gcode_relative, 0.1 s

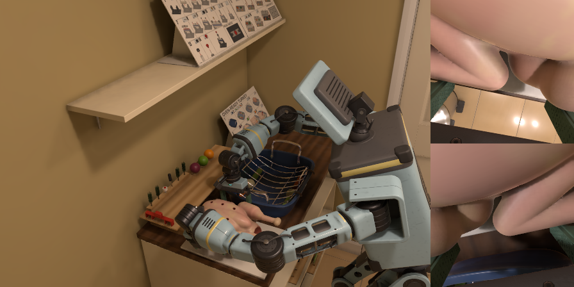R 543 23 87, -13 10 -99, 95 -26 -15, 110. L 588 261 58, -20 -30 -93, -97 17 15, 110. Base. Camera 190 1228 1097, 29 -82 -49, -95 -30 -7

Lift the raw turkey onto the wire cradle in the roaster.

T1 G91 G1 X0.9 Y2.2 Z-0.1
T2 G91 G1 X-0.5 Y-1.8 Z0.7 A0.0 B0.0 C0.0 S109.6
